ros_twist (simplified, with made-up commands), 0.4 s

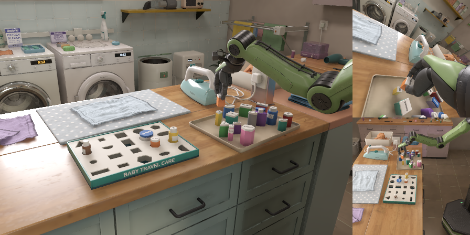R 613 -425 119, 0 2 -100, 65 -76 -1, 21, tips 15 29 124, 24 65 125, 7 64 125, -10 43 56. Base. Camera 214 550 467, 47 -79 -39, -85 -52 2

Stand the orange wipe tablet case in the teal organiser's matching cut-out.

twist: {linear: {x: 0.000, y: 0.000, z: 0.000}, angular: {x: 0.00, y: 0.00, z: 0.00}}
gripper: {position: 0.006}
thumb: {thumb_x: 0.000, thumb_y: 0.000, thumb_z: 0.000}
index: {index_x: 0.000, index_y: 0.000, index_z: 0.000}
middle: {middle_x: 0.000, middle_y: 0.000, middle_z: 0.000}
ring: {ring_x: 0.000, ring_y: 0.000, ring_z: 0.000}
cmd_vel: {linear: {x: 0.000, y: 0.000}, angular: {z: 0.057}}
